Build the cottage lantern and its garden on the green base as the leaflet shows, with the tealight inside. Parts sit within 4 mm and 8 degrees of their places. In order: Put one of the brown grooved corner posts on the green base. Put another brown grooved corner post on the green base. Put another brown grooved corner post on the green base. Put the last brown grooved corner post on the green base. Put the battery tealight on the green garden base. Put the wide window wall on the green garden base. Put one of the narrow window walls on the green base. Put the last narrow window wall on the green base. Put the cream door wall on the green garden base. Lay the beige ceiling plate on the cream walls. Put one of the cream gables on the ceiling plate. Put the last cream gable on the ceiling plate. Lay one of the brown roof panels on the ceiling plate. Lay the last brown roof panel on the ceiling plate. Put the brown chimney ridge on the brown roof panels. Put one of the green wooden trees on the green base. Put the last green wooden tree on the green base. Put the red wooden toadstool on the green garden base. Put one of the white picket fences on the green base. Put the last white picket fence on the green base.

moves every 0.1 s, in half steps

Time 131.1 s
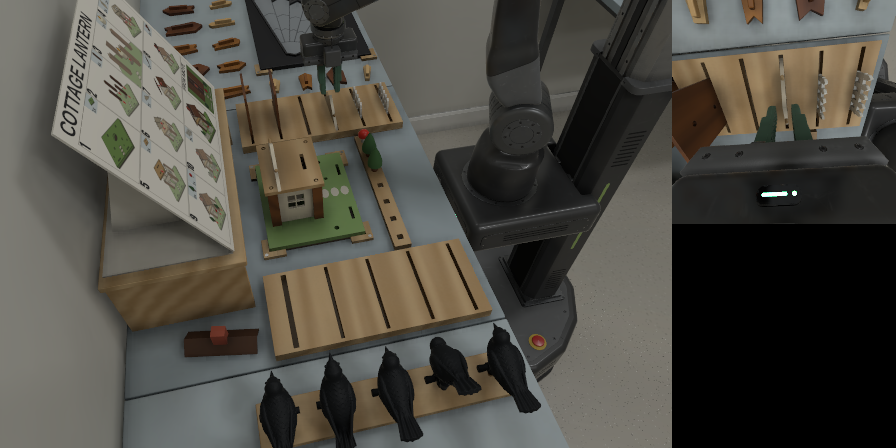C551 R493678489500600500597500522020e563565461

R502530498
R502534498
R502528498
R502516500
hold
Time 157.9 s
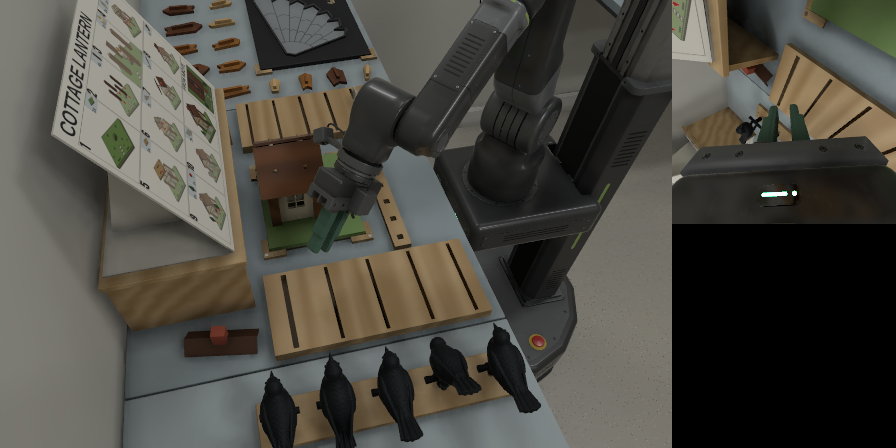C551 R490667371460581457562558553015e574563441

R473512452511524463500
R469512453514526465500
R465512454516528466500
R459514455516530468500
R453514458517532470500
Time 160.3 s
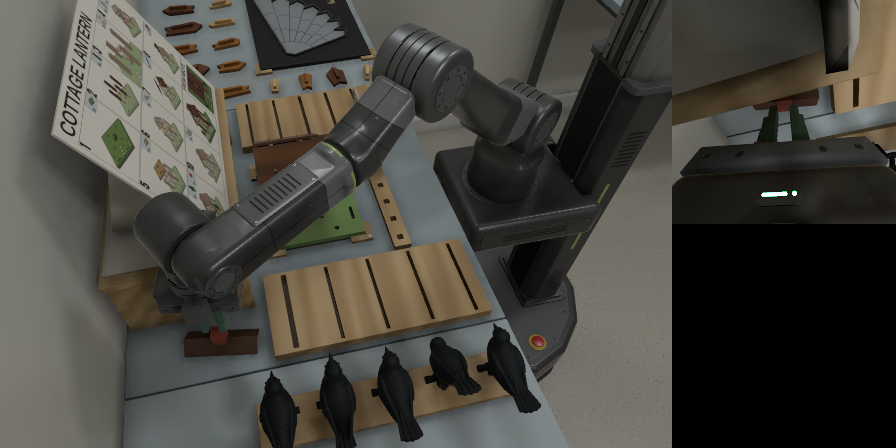C551 R451682347500600500600500504015e527603397

hold
R500498502500500500519
hold
hold
hold
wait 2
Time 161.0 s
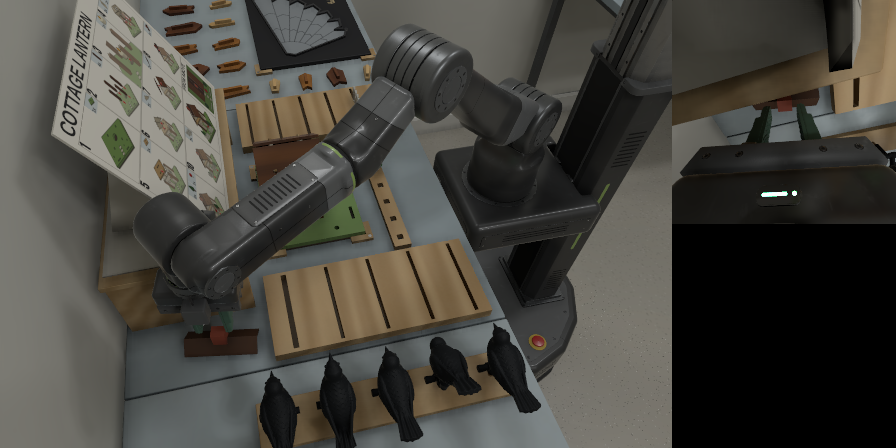C551 R451682347500600500600500504034e527604397

R503506504
R503522504
R502534502
R502536502
R500526502
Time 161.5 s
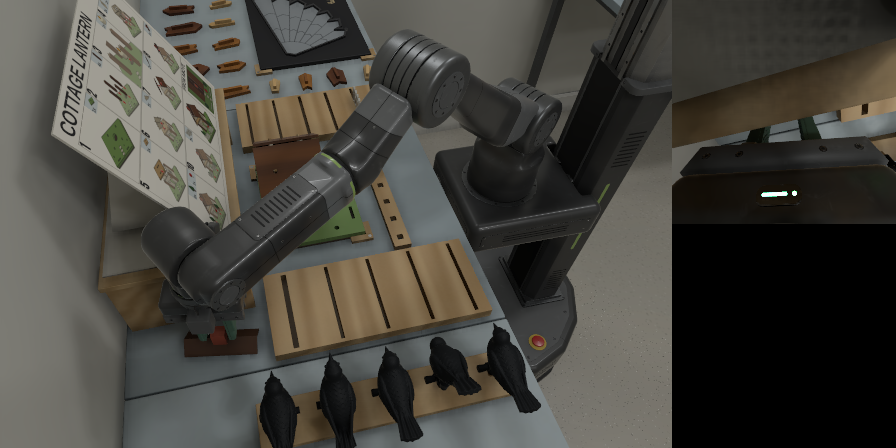C551 R451689347500600500600500504034e526605396

R501512504
hold
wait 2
R502498502500500500466
hold
hold
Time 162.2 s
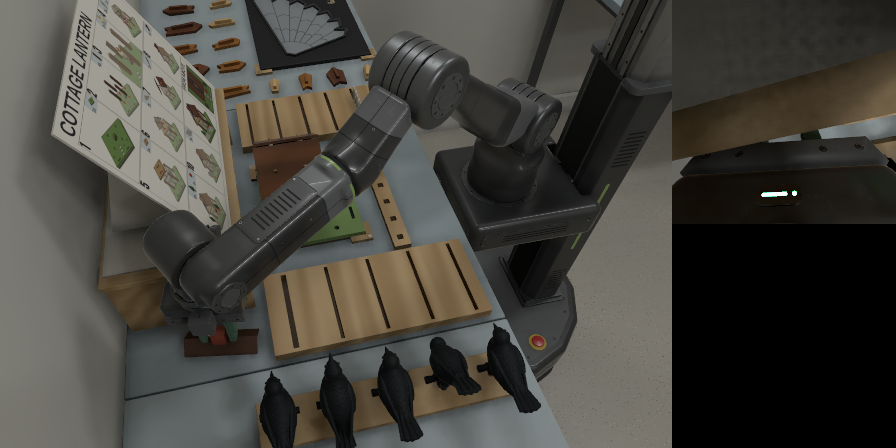C551 R451690347500600500600500504026e526605396

hold
hold
hold
R502488502
R502468502
R509446502
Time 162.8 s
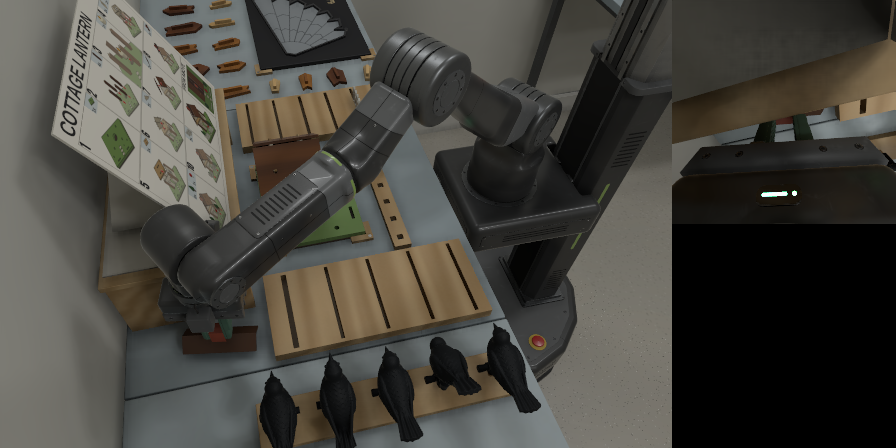C551 R451686347500600500600500504021e526605396

R518428507
R524416508
R524414508
R526414507
R526414507
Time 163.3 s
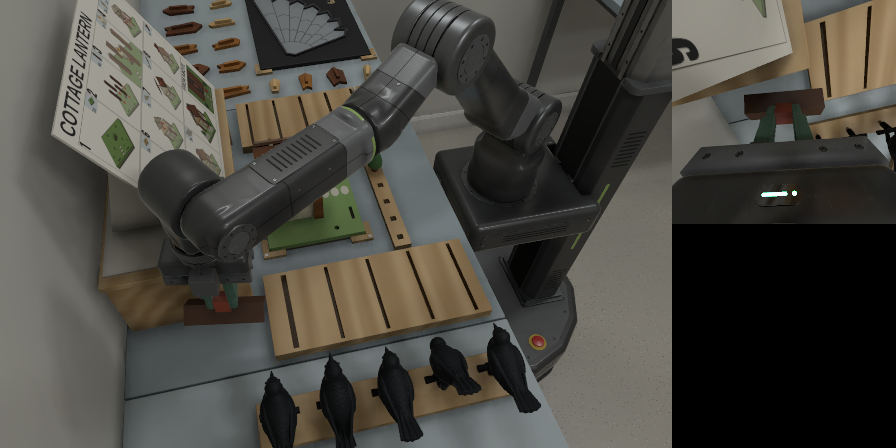C551 R458664348500600500600500505021e533595401

R532414510
R543416514
R561428519
R582448527
R587468543500498500500
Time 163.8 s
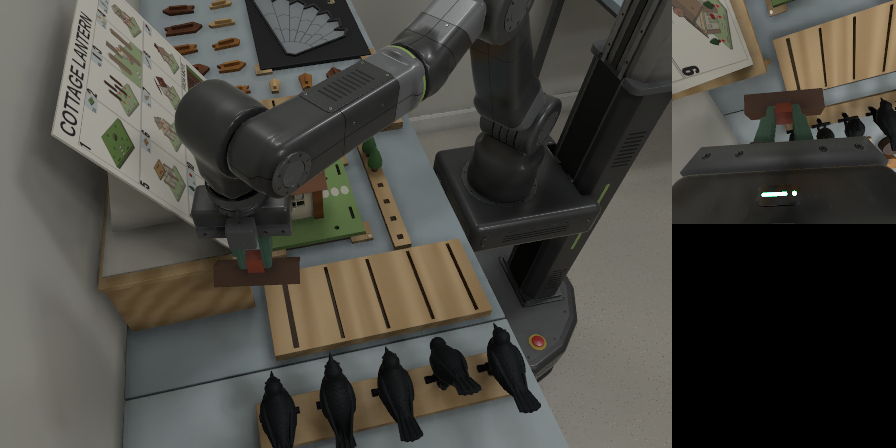C551 R474646353500600500600500505021e545583409

R576484567500496500500
R552494592502494498500
R524498609502494498500
R506498617500492500500
R492498620500492500500
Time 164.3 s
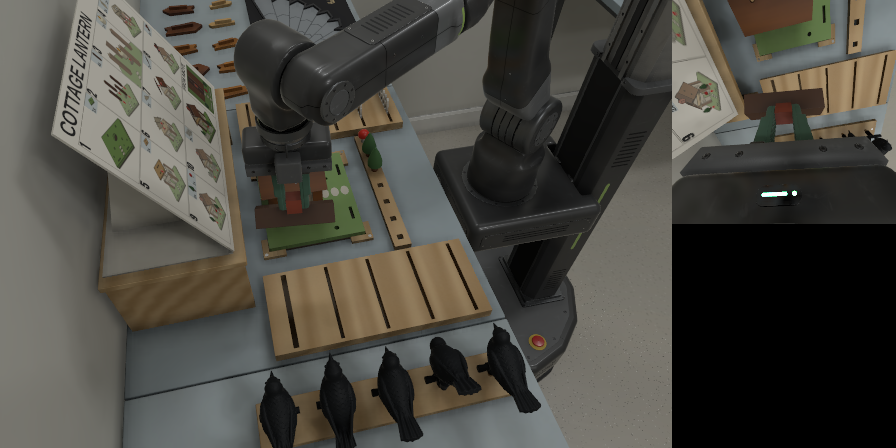C551 R482645380500600500599500511021e558570428

R486498619500492500500
R481498617500490500500
R481498617502490500500
R480498614502492500500
R483500603502492500500
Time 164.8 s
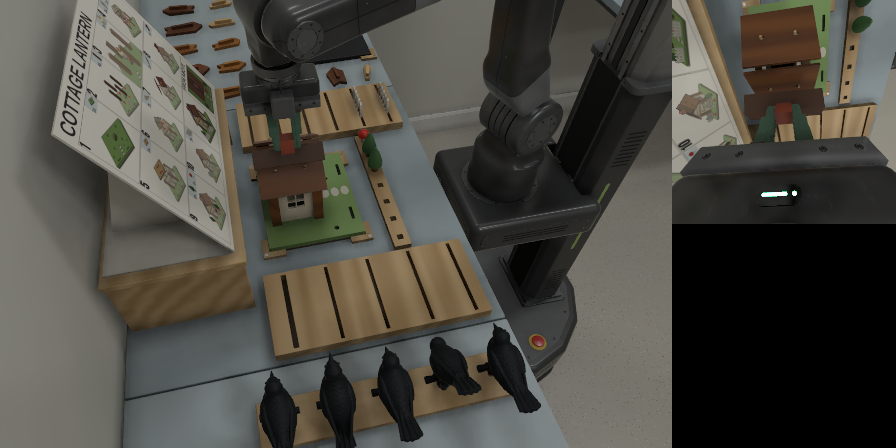C551 R477645411500600499598500519021e562566441

R486504588500494502500
R491514563500496502500
R496524531
R500524508502498500500
R500512502
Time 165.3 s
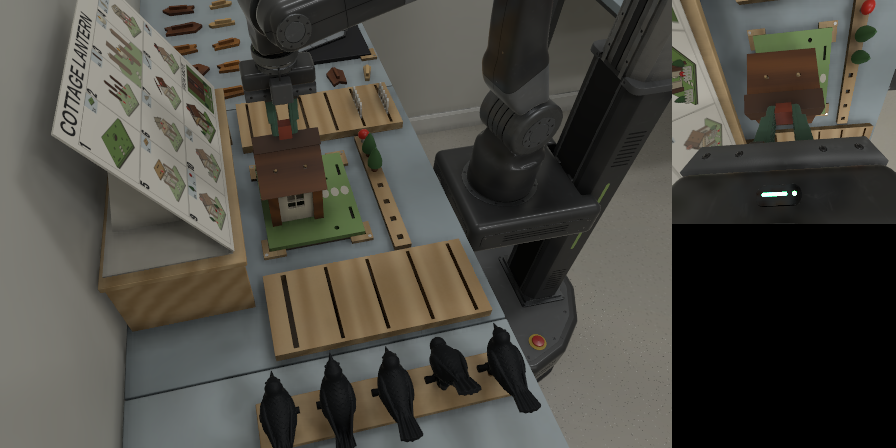C551 R475650422500600500597500522021e562565444

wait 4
R502500500
hold
R502500500
hold
hold
hold
R502502500
R502506500
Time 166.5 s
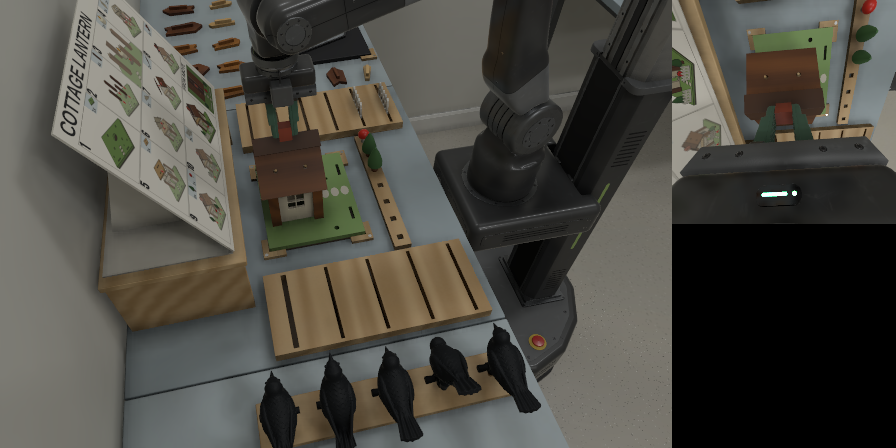C551 R475651422500600500597500522021e561566444

R502508502
R502508502
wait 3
R500502502500500500519
hold
hold
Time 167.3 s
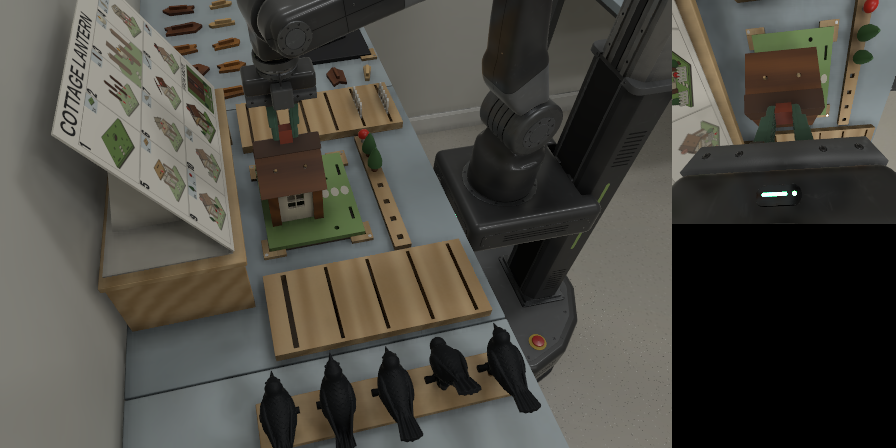C551 R476652422500600500597500522021e561566444

hold
hold
R502498500
R502496500
R502478500
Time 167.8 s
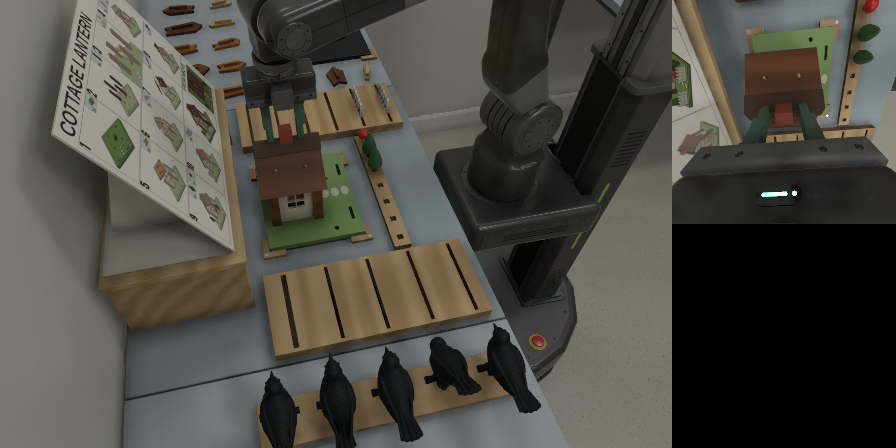C551 R476652422500600500597500522040e561566444

R505458503
R519454517496500499500
R537466536489500498500
R559480556483500497500
R579492573481500495500
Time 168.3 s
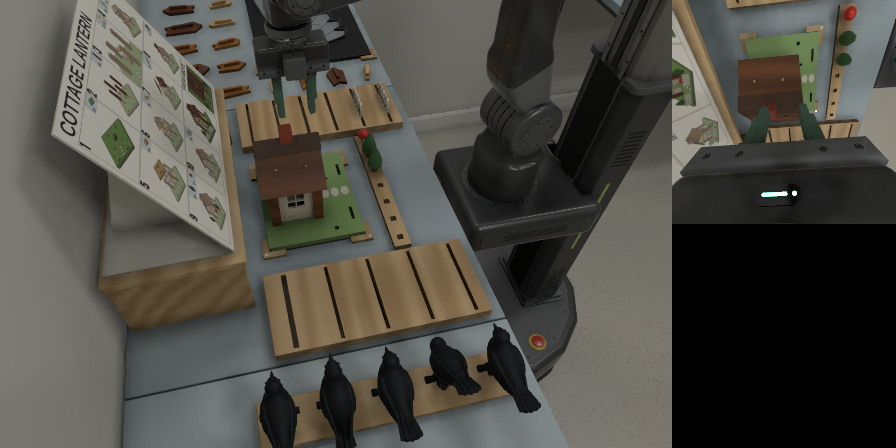C551 R483643429501600493597500522040e571563450

R588496581479500494500
R591498583479500494500
R588508579479500494500
R583520576479500496500
R566548561483500495500
